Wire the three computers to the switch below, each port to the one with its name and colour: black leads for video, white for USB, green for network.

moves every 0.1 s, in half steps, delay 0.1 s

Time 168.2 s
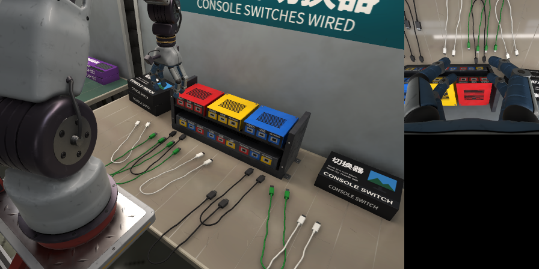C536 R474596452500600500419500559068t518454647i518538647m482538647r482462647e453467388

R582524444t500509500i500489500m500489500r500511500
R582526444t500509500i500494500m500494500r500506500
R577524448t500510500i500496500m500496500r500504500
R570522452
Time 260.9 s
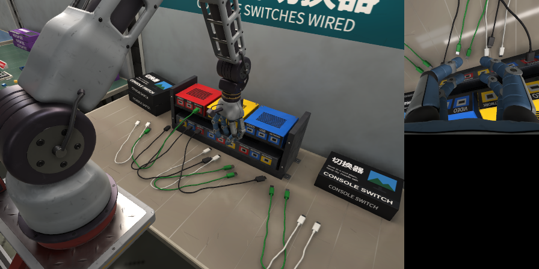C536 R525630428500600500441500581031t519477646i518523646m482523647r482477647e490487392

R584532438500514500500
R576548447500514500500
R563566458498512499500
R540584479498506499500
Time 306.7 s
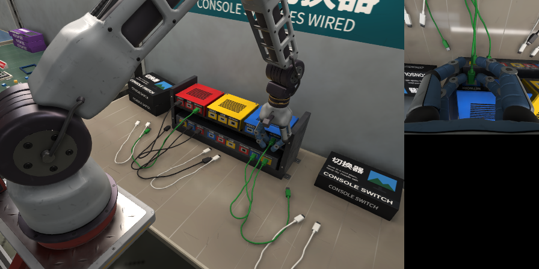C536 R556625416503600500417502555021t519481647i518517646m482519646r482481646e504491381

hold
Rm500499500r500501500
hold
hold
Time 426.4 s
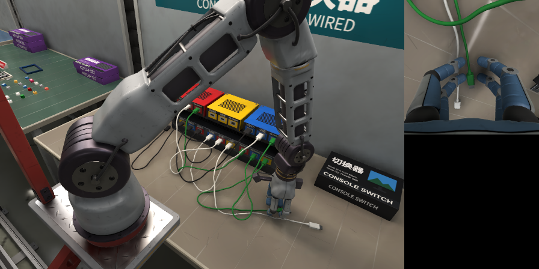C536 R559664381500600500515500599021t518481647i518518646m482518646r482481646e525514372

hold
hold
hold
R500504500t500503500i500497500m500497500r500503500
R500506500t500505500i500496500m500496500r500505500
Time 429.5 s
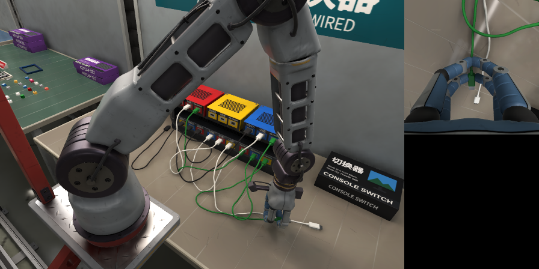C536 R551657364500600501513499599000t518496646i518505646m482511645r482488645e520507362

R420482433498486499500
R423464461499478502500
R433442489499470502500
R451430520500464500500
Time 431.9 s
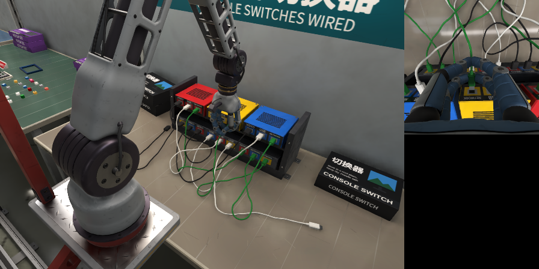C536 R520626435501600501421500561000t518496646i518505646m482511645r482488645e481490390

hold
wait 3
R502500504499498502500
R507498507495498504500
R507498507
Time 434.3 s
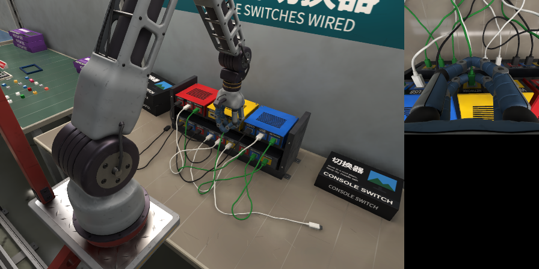C536 R523626439498600498420500560000t518497646i518505646m482511645r482488645e483493393

R511496512
R510496514
hold
hold
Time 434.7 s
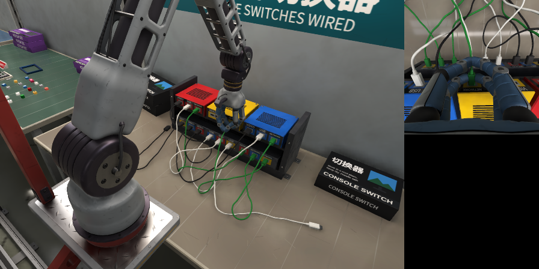C536 R524626440498600498420500560000t518496646i518505646m482511645r482488646e484493394

hold
R504496505t500535472i500452455m500453461r500548461
R500496500t500517487i500472479m500470482r500530482
R500496500t500493498i500503497m500497498r500503498
R500496500t500484501i500515500m500508501r500493501
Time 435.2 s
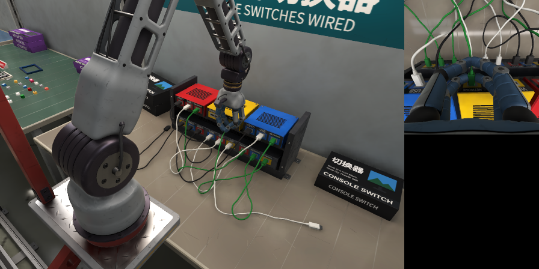C536 R524625440499600498420500560000t518495645i518505646m482512646r482487646e483493393

Rt500485502m500509501r500492501
Rt500491502m500509501r500493501
Rm500504500r500497500
Rm500501500
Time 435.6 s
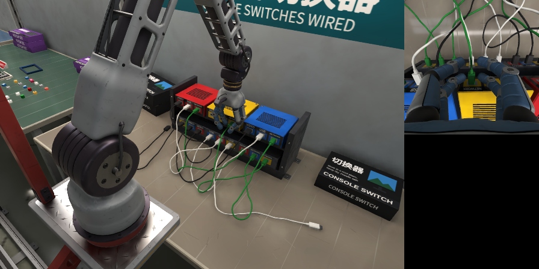C536 R524625440499600499420500560023t518480647i518518646m482521647r482479647e483492393

Rm500499500r500501500
hold
R499498497
R492484490
R487468477
R488458456500506500500
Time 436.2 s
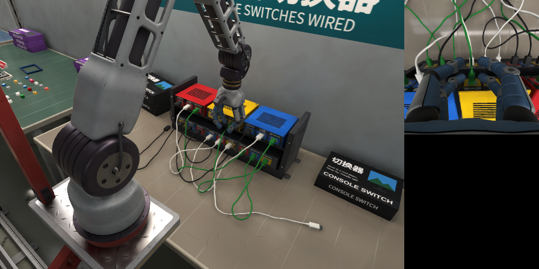C536 R522623438499600499420500560024t518480647i518519646m482520647r482480647e482491392

R499458440500514500500
R525478433500524500500
R552502431500532500500
R567514431500538500500
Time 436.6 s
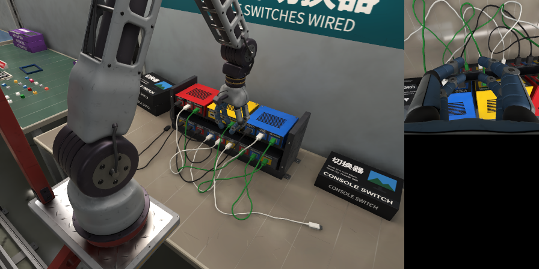C536 R524616427499600499427500568024t518480647i518519646m482520647r482480647e478486381

R565514430498538499500
R567516431498536499500
R567516431500536500500
R566516433500538500500
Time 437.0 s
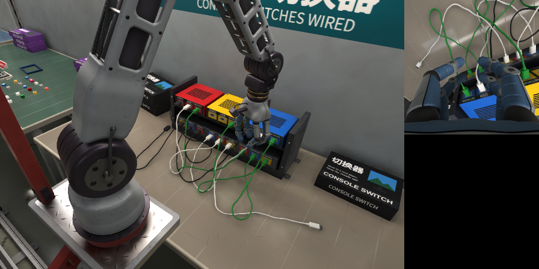C536 R540620410499600500452500587024t518480647i518519646m482520647r482480647e485487376

R564514432498536499500
R564514432498536499500
R567514431499538497500
R565516430499538497500
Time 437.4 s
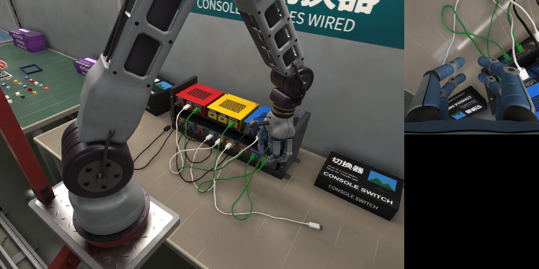C536 R554623395499600500478500598024t518480647i518519646m482520647r482480647e495490371

R564514432498536499500
R564514432498536499500
R566516433500536500500
R564528435501536498500
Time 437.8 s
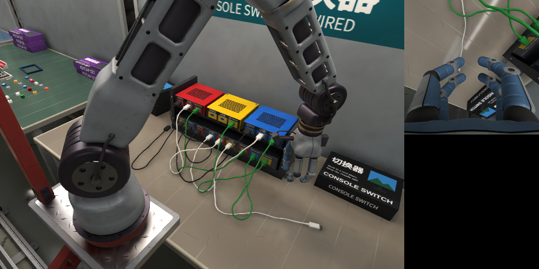C536 R568626380499600500506500600024t518480647i518519646m482520647r482480647e504494365

R559546439499534497500
R543572452498526499500
R526592472498514499500
R512600489498506499500
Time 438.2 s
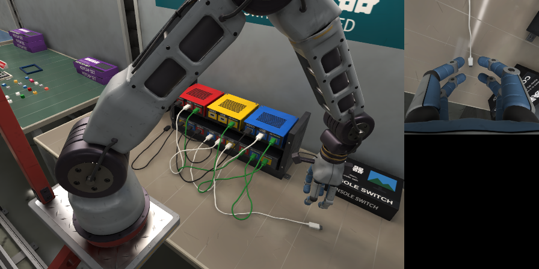C536 R578636369500600500527500596024t518480647i518519646m482520647r482480647e516503360

R504596498
R500576500
R498550499501500498500
R500524500
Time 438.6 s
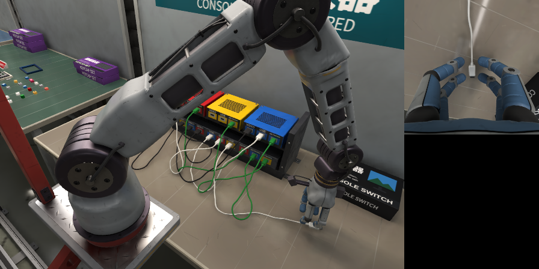C536 R580657367500600500529500596024t518480647i518519646m482520647r482480647e528515361

hold
hold
hold
hold
R500512500
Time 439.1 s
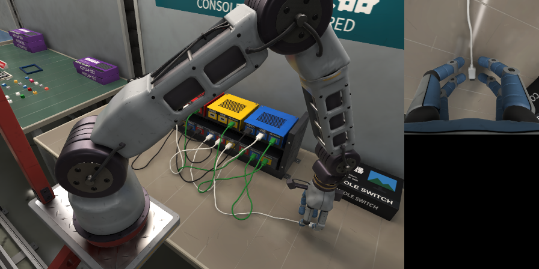C536 R580659367500600500529500596024t518480647i518519646m482520647r482480647e529517361

R499524502
R501528503
R502524501
R502516501
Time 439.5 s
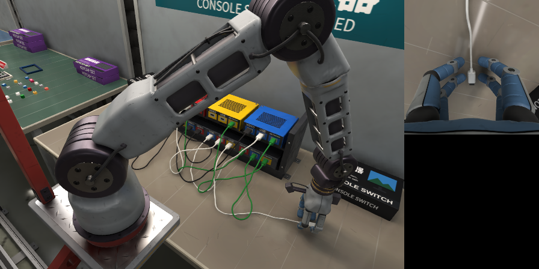C536 R580663368500600500529500596024t518480647i518519646m482520647r482480647e531520361

hold
hold
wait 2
Rt500504500i500497500m500496500r500504500
R500506500t500505500i500496500m500495500r500505500
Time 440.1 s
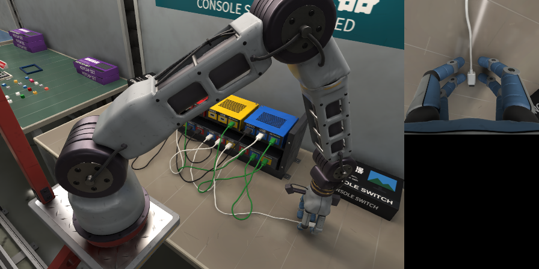C536 R580664368500600500529500596023t518480647i518519646m482520647r482480647e532521362

Rt500506500i500496500m500495500r500505500
Rt500506500i500496501m500495500r500505500
R501504503t500506500i500496501m500495500r500505500
Rt500506500i500495500m500499500r500501500
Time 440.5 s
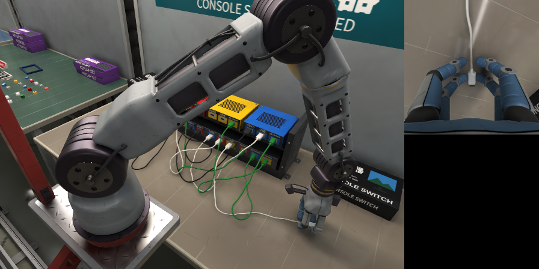C536 R580664367500600500529500596014t518485647i518515647m482515647r482485647e532521362

Rt500506500i500494500
Rt500506499i500494499m500501499r500501499
Rt500506500i500494500
Rt500506500i500495500
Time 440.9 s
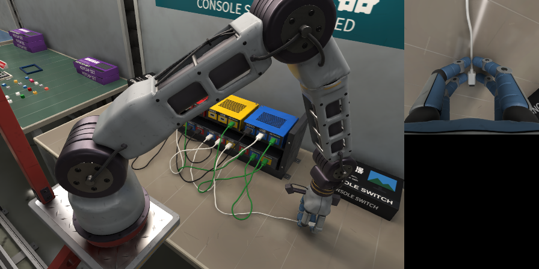C536 R580664368500600500529500596000t518492647i518509647m482516647r482484647e532521362

Ri500494500
Rt500507499i500493499
Rt500505498
Rt500520489i500474485m500477489r500524489
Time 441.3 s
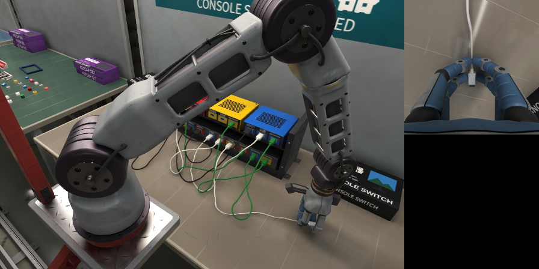C536 R580664368500600500529500596000t518494649i518508648m482516647r482484647e532520362

Rt500534476i500455465m500457472r500543472
Rt500542464i500447446m500448456r500551455
Rm500449457r500550456
Rt500541465
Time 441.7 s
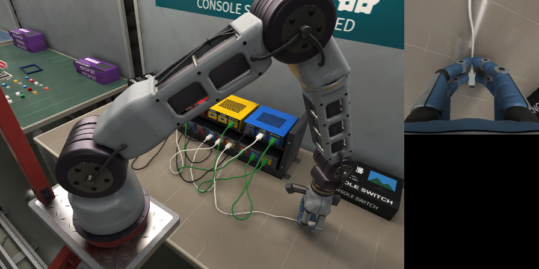C536 R580664368500600500529500596000t518495647i518506647m482513645r482487645e532521361

Ri500449449m500450458r500550457
R500504500t500540467
Ri500449449
hold
R500500500
R498484499
R491466492500498500500
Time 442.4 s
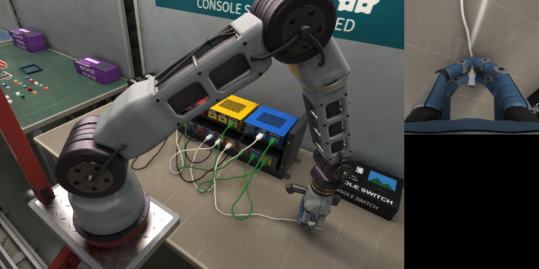C536 R580664368500600500529500596000t518496647i518505646m482513645r482488645e532521362

R469464467
R442476443500498500500
R425486432500496500500
R418490432500494500500
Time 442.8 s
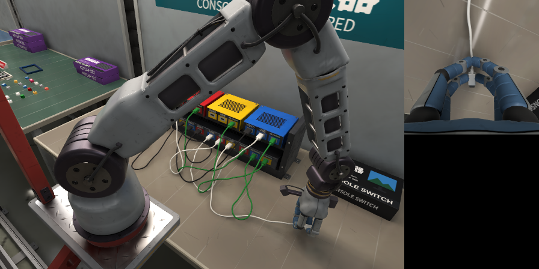C536 R571657359500600500528500596000t518496647i518505646m482513645r482487645e527513357

R411490439500490500500
R403488451499486502500
R397486464499484502500
R398480476500480500500
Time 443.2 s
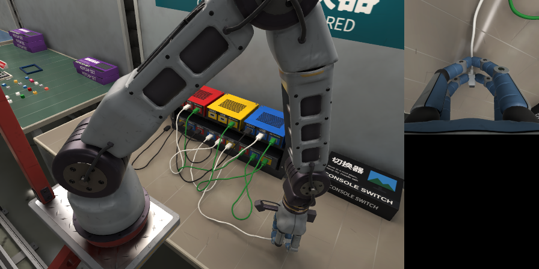C536 R551655347500600500519500598000t518496647i518505646m482513645r482487645e519505349

R406466501500474500500
R420450527499468502500
R441434550499464502500
R460428565499464502500
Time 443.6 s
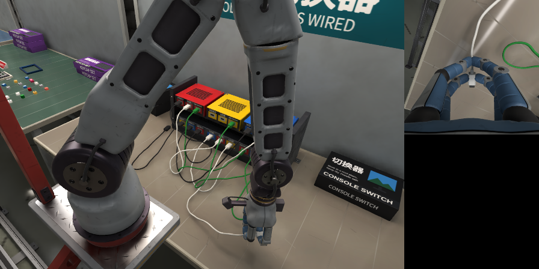C536 R534648348500600500502500600000t519496647i518505646m482513645r482488645e507495349

R467430576500464500500
R467436583500462500500
R465444590502464501500
R466452592501464503500
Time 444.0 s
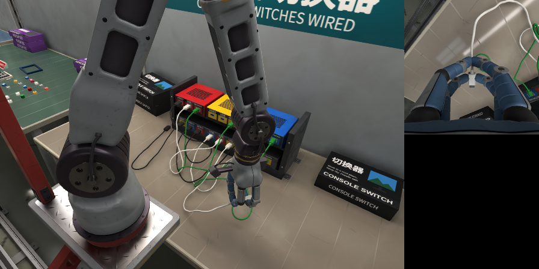C536 R524631366501600500471501596000t519496647i518505646m482513645r482487645e487484357

R466458595501464503500
R466462600502466501500
R466462600502466501500
R466464600502466501500
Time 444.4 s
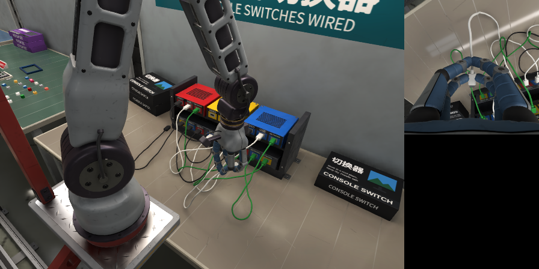C536 R517622387500600499446501584000t519496647i518505646m482513645r482487645e473480363

R469472602502470501500
R471480606502472501500
R475492608502476501500
R476500609502482501500
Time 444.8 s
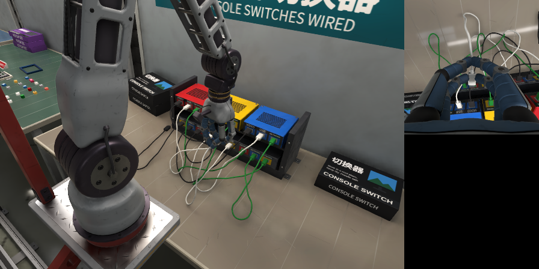C536 R511617406500600499430501572000t519496647i518505646m482513645r482487645e467480368

R481508609502484501500
R486514605502486501500
R505528591501488498500
R522538576502490497500
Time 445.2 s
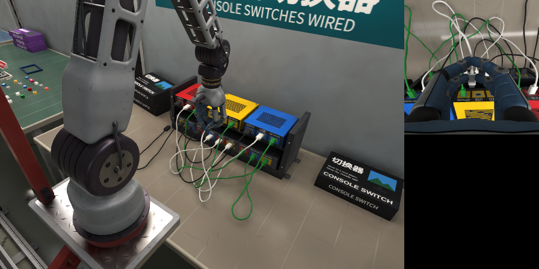C536 R506619432500600499421501561000t519496647i518505646m482513645r482487645e470483381

R526536555502494497500
R520526535
R512514515501498498500
R505506503
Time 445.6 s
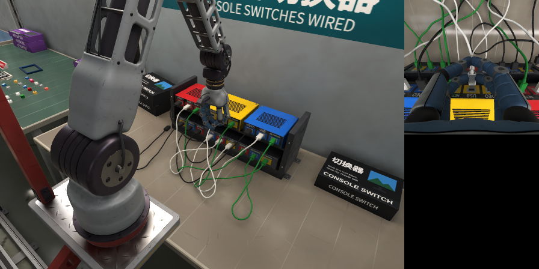C536 R511626443502600500418502558000t519496647i518505646m482513645r482487645e475490393

hold
hold
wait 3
R502500504499502502500
R504500508
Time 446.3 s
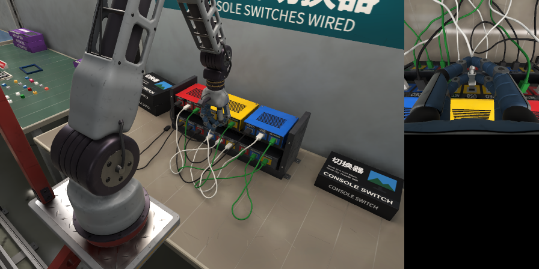C536 R512626443503600500418502557000t519496647i518505646m482513645r482487645e476490394

R506500509499502502500
R506500506
R506500506
R504500505
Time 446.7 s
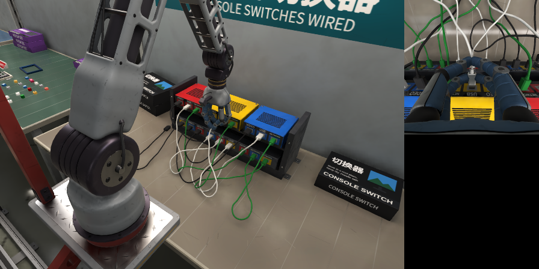C536 R513626444502600499419502559000t519496647i518505646m482513645r482487645e477491395

R504500505
R503500507
hold
R502500504
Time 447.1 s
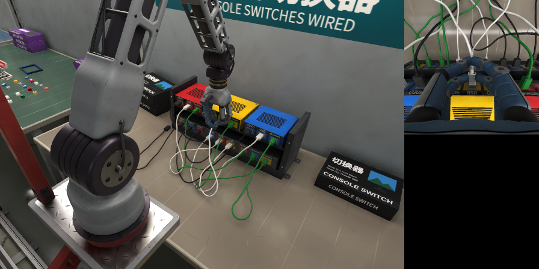C536 R513626445501600499419502559000t519496647i518505646m482513645r482487645e477492395

hold
hold
R506496506
R506494509
R508496513
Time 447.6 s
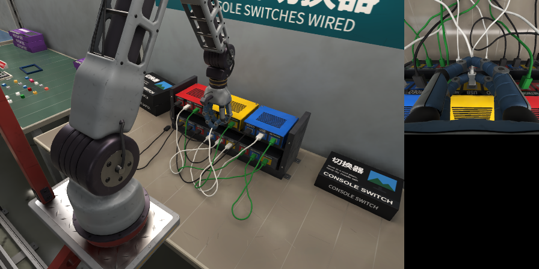C536 R514626445501600499419502559000t519496647i518505646m482513645r482488645e478492396

R510496514
R510496514
R511496517
R512498518
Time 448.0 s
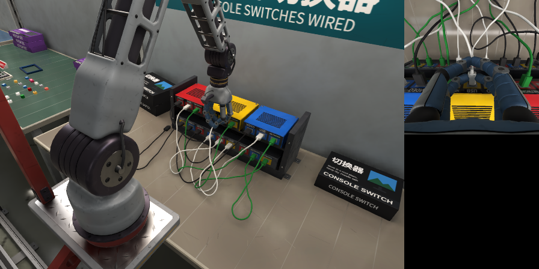C536 R514625446501600498419502559000t519496647i518505646m482513645r482488645e478492396

R512498515
R510496514
hold
hold
R506496506t499537471i500453456m500453464r500547463
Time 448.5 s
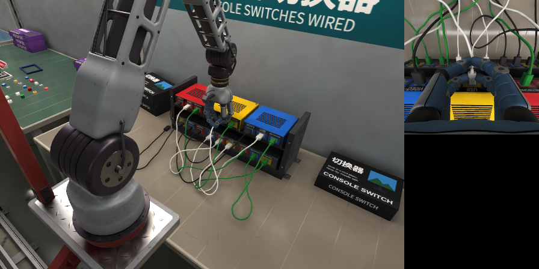C536 R515625447501600498419502559000t519496647i518505646m482513645r482488645e478493397

R500496500t499518487i500472480m500470484r500529483
R500496500t500493497i500503497m500497498r500503498
Rt500484500i500516500m500508501r500492501
Rt500483501i500519502m500508501r500491501
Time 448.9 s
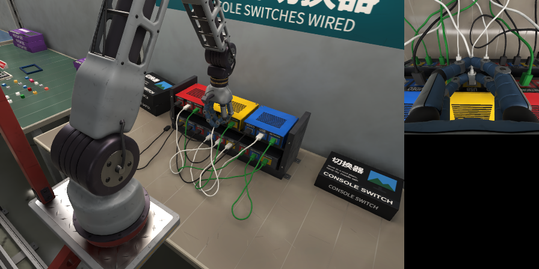C536 R514625447501600499419502559000t519492645i518506644m482515646r482486646e478492396

R500498500t500490502i500515502m500508501r500491501
Ri500505501m500503501r500496501
Rr500499500
Ri500499500m500499500r500501500
hold
R498498499r500501500
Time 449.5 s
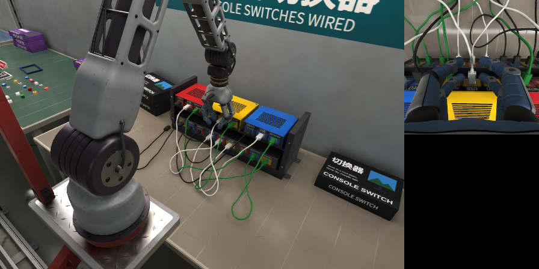C536 R515625447502600499419502559027t519479647i518522647m482522647r482478647e478492396

R494486491r500501500
R485472483
R470456476
R452452478
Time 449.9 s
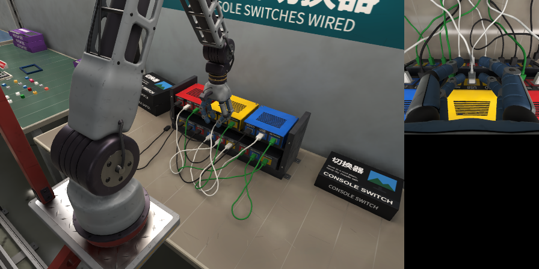C536 R512621444502600499419502559027t519479647i518521647m482522647r482479647e476490393

R436470506
R423496538
R417508553499502502500
R418510556
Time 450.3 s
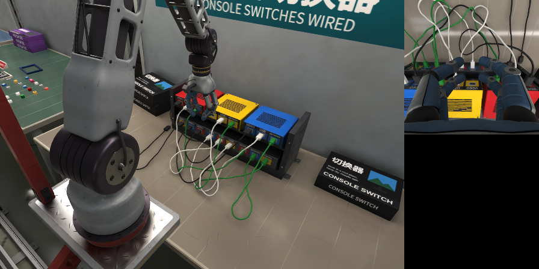C536 R497616448502600499419502559027t519479647i518521647m482522647r482479647e467486389

R419510557502502501500
R418510556502502501500
R418510556501502503500
R418508556501502503500
